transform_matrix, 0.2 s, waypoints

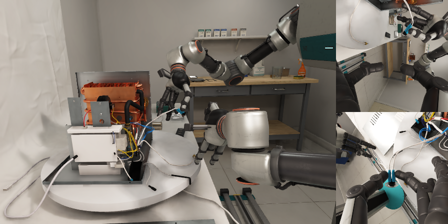R 564 30 281, -9 66 -74, 80 -39 -45, 11, tips 0 -16 145, 23 78 145, 0 13 146, -23 78 145. L 470 158 260, 33 -90 -30, -5 -33 94, 27, tips 0 23 129, 23 -102 130, 0 -22 131, -23 -102 129. Base. Camera 475 794 475, 16 -95 -26, -99 -16 -3
right matrix: 0.590 0.802 -0.092 0.564 0.638 -0.394 0.661 0.030 0.494 -0.449 -0.744 0.281; gripper: 0.011; thumb: 0.000 -0.016 0.145; index: 0.023 0.078 0.145; middle: 0.000 0.013 0.146; ring: -0.023 0.078 0.145
left matrix: 0.943 -0.046 0.328 0.470 0.296 -0.331 -0.896 0.158 0.150 0.943 -0.299 0.260; gripper: 0.027; thumb: 0.000 0.023 0.129; index: 0.023 -0.102 0.130; middle: 0.000 -0.022 0.131; ring: -0.023 -0.102 0.129
base: 0.000 0.000 0.000

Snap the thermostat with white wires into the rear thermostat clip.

right matrix: 0.499 0.865 -0.057 0.568 0.727 -0.382 0.571 0.033 0.472 -0.326 -0.819 0.287; gripper: 0.000; thumb: 0.000 -0.009 0.142; middle: 0.000 0.001 0.142
left matrix: 0.945 -0.049 0.324 0.470 0.291 -0.328 -0.899 0.157 0.151 0.943 -0.295 0.260; index: 0.023 -0.101 0.130; middle: 0.000 -0.022 0.130
